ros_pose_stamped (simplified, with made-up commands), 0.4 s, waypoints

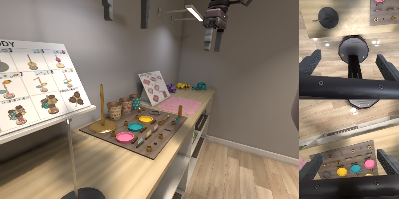R 388 -214 472, 0 0 -100, 0 100 0, 110. L 499 120 520, 0 0 -100, 0 -100 0, 110. Base. Camera 192 418 443, 59 -76 -29, -78 -62 4
right_pose: {position: {x: 0.3885, y: -0.2135, z: 0.4717}, orientation: {x: 0.000, y: -1.000, z: 0.001, w: 0.001}}
right_gripper: {position: 0.1100}
left_pose: {position: {x: 0.4993, y: 0.1205, z: 0.5199}, orientation: {x: 1.000, y: 0.000, z: -0.001, w: 0.000}}
left_gripper: {position: 0.1100}
base: {forward: 0.0000, left: 0.0000, turn_left: 0.000}

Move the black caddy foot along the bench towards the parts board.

right_pose: {position: {x: 0.3874, y: -0.2162, z: 0.4717}, orientation: {x: 0.000, y: -1.000, z: 0.000, w: 0.000}}
left_pose: {position: {x: 0.4981, y: 0.1177, z: 0.5208}, orientation: {x: 1.000, y: 0.000, z: 0.000, w: 0.000}}
base: {forward: -0.0008, left: -0.0572, turn_left: 0.162}
